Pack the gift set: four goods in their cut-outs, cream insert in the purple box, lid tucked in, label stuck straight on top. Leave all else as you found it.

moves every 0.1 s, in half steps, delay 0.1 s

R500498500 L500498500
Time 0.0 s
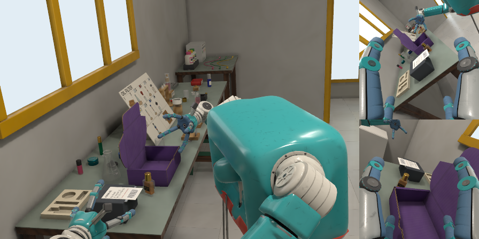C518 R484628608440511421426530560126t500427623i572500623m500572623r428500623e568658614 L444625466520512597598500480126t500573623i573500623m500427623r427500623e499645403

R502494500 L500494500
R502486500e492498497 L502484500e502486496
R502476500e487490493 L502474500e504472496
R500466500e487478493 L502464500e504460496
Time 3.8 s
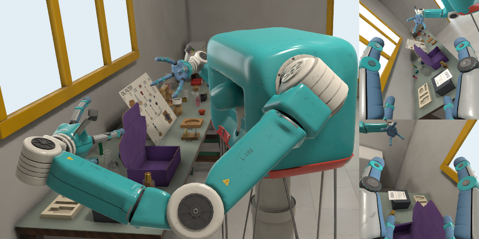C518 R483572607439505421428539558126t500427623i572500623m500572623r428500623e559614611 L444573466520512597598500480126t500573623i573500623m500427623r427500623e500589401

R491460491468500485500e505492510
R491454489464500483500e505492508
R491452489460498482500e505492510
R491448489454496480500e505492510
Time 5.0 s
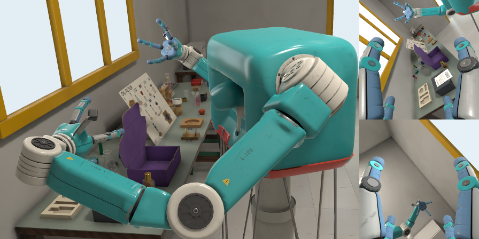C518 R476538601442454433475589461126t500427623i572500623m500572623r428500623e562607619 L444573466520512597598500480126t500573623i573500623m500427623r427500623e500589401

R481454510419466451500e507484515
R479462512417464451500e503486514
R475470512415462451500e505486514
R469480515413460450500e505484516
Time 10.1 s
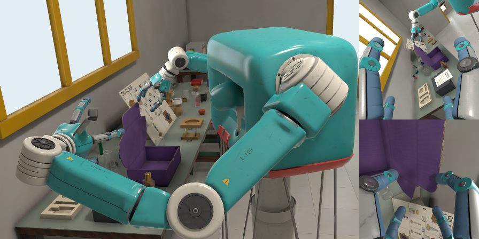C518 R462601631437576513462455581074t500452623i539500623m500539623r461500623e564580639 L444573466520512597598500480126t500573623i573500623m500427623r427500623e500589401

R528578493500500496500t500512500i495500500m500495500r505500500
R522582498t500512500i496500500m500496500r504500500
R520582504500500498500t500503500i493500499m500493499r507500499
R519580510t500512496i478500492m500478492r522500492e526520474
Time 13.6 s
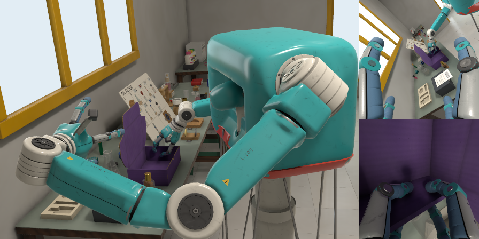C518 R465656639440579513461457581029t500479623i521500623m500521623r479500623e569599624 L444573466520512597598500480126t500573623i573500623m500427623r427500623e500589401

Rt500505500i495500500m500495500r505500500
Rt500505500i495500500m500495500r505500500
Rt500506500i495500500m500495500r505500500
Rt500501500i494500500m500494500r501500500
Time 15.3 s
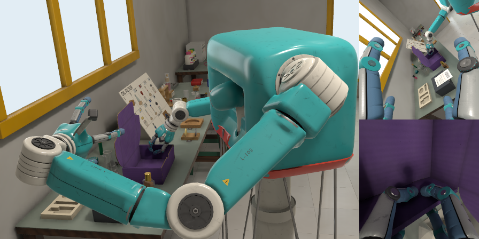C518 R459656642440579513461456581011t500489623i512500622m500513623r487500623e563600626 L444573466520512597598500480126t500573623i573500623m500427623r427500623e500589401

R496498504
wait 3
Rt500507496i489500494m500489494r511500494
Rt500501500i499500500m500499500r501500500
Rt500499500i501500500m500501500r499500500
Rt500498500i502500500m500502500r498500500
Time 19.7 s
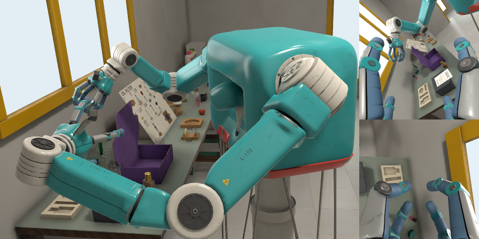C518 R415579559429566473453485587036t500476623i525500623m500525623r475500623e490587622 L444573466520512597598500480126t500573623i573500623m500427623r427500623e500589401

R491500465498498502500
R497500484
hold
hold
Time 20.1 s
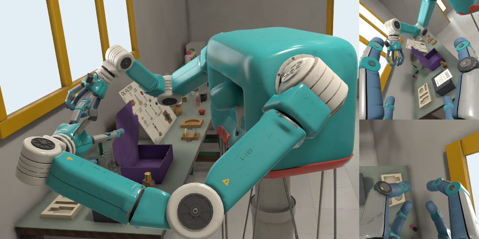C518 R412580552429565471452486587036t500476623i525500623m500525623r475500623e484588615 L444573466520512597598500480126t500573623i573500623m500427623r427500623e500589401

hold
L502496500
L500492502502498500500
L498486504504496496500
R502498500 L497478508505494493500e501498494
L495468511509492491500e501496492
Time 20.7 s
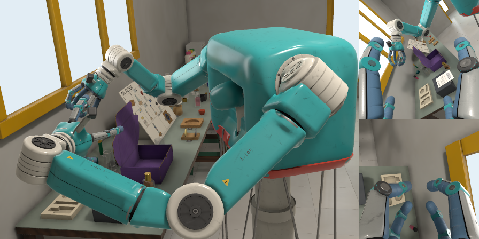C518 R412580552429565471452486587036t500476623i525500623m500525623r475500623e484588615 L443571467518509598598498482126t500573623i573500623m500427623r427500623e500589401

L495460512513490487500e501496492
L493454513516488482500e503498492
L491446515518488478500e503496490
L491438515522488474500e503494488
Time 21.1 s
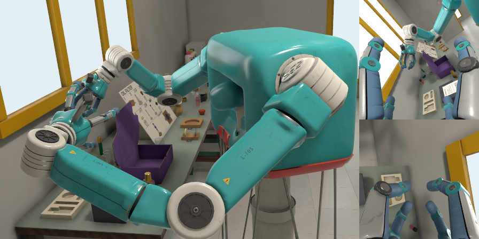C518 R412580552429565471452486587036t500476623i525500623m500525623r475500623e484588615 L441562469511498599599489489126t500573623i573500623m500427623r427500623e501588399

L491432513525486470500e505496488
L491430511527486465500e505496488
L491428509531488461500e505494486
L488426505534490455500e505492484
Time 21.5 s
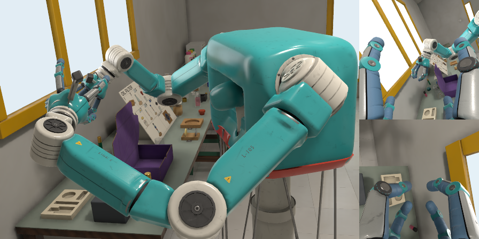C518 R412580552429565471452486587036t500476623i525500623m500525623r475500623e484588615 L438547472498478598594466494126t500573623i573500623m500427623r427500623e501586397

L488432503535492449500e505494486
L486436499537494442500e507494483
L484444495539496438500e507492483
L481454494538498434500e507492483
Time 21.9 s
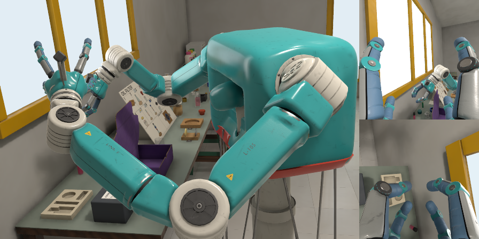C518 R412580552429565471452486587036t500476623i525500623m500525623r475500623e484588615 L434533472479457588574434486126t500573623i573500623m500427623r427500623e502585393

L477466492540500428500e509492483
L475478488541502424500e508490481
L472488484545504420500
L472498478548504413500
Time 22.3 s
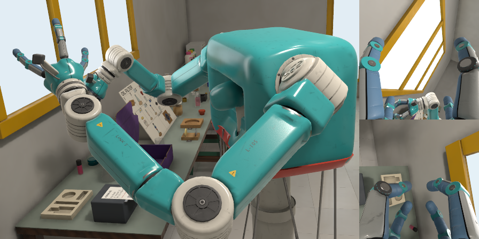C518 R412580552429565471452486587036t500476623i525500623m500525623r475500623e484588615 L428527469453451574530413461126t500573623i573500623m500427623r427500623e504582389

L472506476552506409500
L474514474556506407500
L480526474558504406500e505482484
L488536475558500408500e505480484
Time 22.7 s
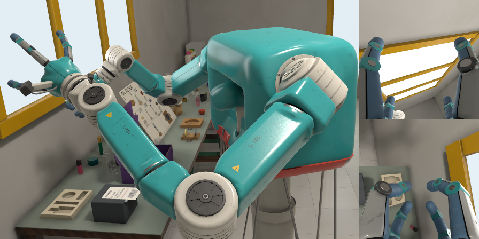C518 R412580552429565471452486587036t500476623i525500623m500525623r475500623e484588615 L421530464426466559472436428126t500573623i573500623m500427623r427500623e505578385

L498546478556496411500e505480484
L506554481553492415500e503478484
L517558484549490419500e503480486
L525560486543486424500e505480486
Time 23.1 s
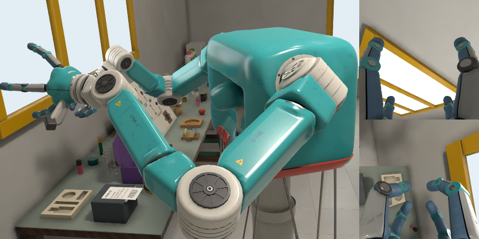C518 R412580552429565471452486587036t500476623i525500623m500525623r475500623e484588615 L421542459412499547453497412126t500573623i573500623m500427623r427500623e506574381

L533560485536482428500e505480486
L539560484530480435500e505482488
L541556484527478441500e503482490
L543550484521478448500e503486492
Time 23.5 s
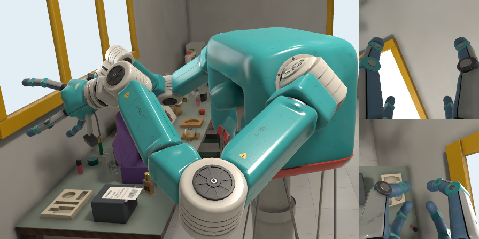C518 R412580552429565471452486587036t500476623i525500623m500525623r475500623e484588615 L428557455414533539476541412126t500573623i573500623m500427623r427500623e507570379

L543544484516480454500e503488492
L541536482512480461500e503488494
L537530485509482467500e502490496
L531522489506486473500e501490494
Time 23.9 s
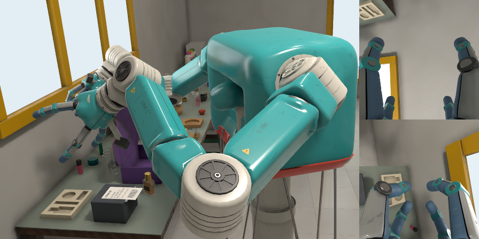C518 R412580552429565471452486587036t500476623i525500623m500525623r475500623e484588615 L437567451423555531505554416126t500573623i573500623m500427623r427500623e508568377

L525518492502488480500
L517510492501492488500
L510504495501496494500
hold
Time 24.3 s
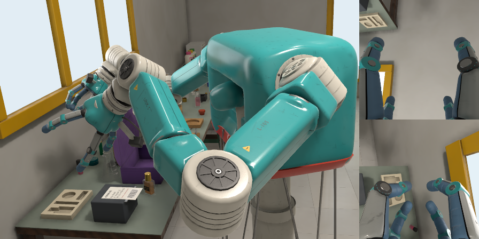C518 R412580552429565471452486587036t500476623i525500623m500525623r475500623e484588615 L442571449428564527519555418126t500573623i573500623m500427623r427500623e508566376

hold
L502496502500500500500
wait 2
Lt500507497i507500497m500493497r493500497
Lt500518490i518500490m500482490r482500490
Lt500526482i527500481m500473481r473500481
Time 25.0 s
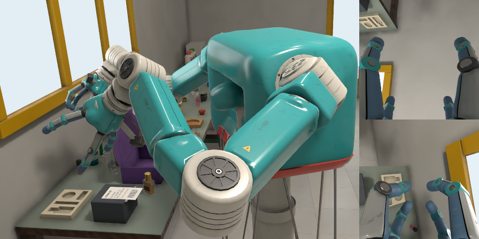C518 R412580552429565471452486587036t500476623i525500623m500525623r475500623e484588615 L442571449429565527519555419126t500574623i574500623m500426623r426500623e508566376

Lt500524480i525500479m500475479r475500479
Lt500515485i517500484m500483484r483500484
hold
hold
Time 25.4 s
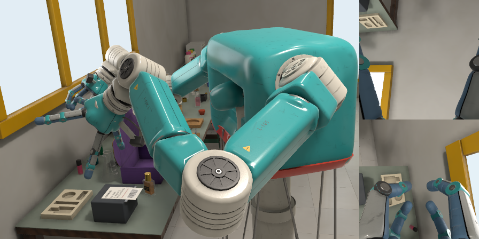C518 R412580552429565471452486587036t500476623i525500623m500525623r475500623e484588615 L442571449429565527519555419126t500603602i602500603m500398603r398500603e508566376

hold
B499500500
L502498500 B491500500
B477500500
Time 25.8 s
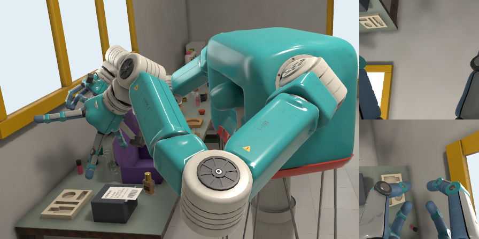C518 R413580552429565471452486587036t500476623i525500623m500525623r475500623e484588615 L443571449429565527519555419126t500604601i604500600m500396600r396500600e508566376

B463500500
B452500501
B446500501
B444500501
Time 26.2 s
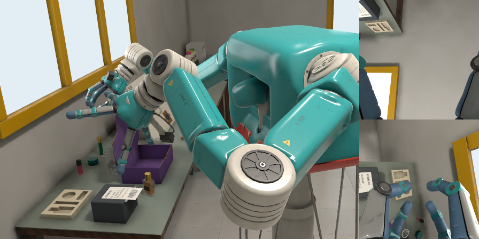C518 R431580555429564471452486587036t500476623i525500623m500525623r475500623e499588618 L461570452429565527519555419126t500604601i604500600m500396600r396500600e523566378

B449500501
B458500502
B469500502
B484500502
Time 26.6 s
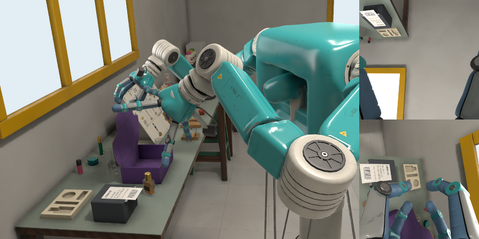C518 R451579559429564471452486587036t500476623i525500623m500525623r475500623e520588622 L481570456428565527519555419126t500604601i604500600m500396600r396500600e544566382

B495500498
B499500491
B500500480
R506494503 B501499468
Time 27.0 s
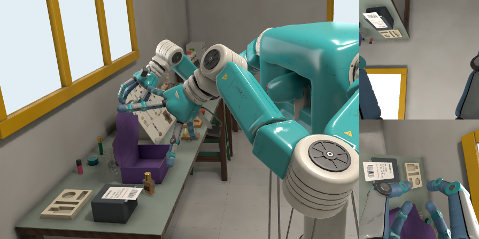C518 R452580560429565472453486587036t500476623i525500623m500525623r475500623e525588623 L481571457429565527519555418126t500604601i604500600m500396600r396500600e548566383

L506494503 B501498460
R500498502 B501497452
R498500502 L496500502 B500496445
B500495438
